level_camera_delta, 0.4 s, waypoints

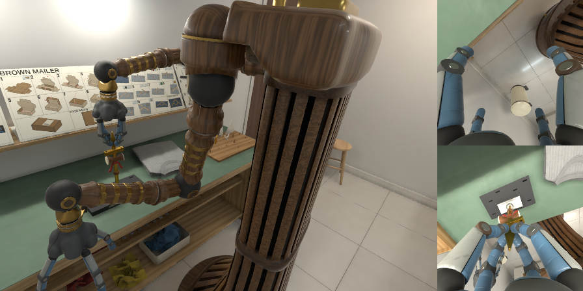R -397 486 936, 0 100 0, 94 0 -34, 13, tips 0 -16 179, 15 0 180, 0 17 180, -17 0 179. L -361 724 516, 0 100 0, 56 0 83, 195, tips 0 110 179, 110 0 179, 0 -110 179, -110 0 179. Base. Camera 791, 4 45 89, 100 -10 0

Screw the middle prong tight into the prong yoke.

R500500500500500500487t500523487i469501478m501470480r528499481 L500500500500500500500 B500501500
